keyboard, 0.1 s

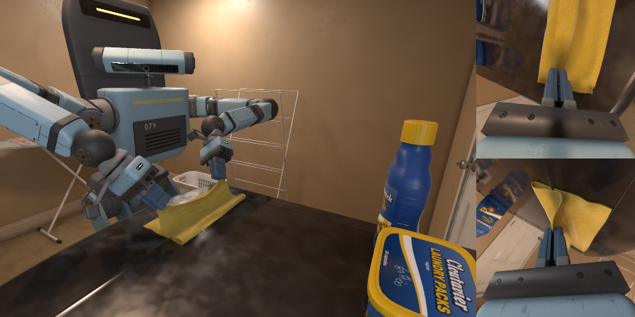R -165 260 515, 70 71 8, -67 62 42, 2. L -51 264 697, 16 67 -72, -67 61 42, 2. Camera 1369, 1 29 96, 100 -2 0

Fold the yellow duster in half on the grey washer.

R> a9 f4 w5 x2 L> a9 f3 w5 x1
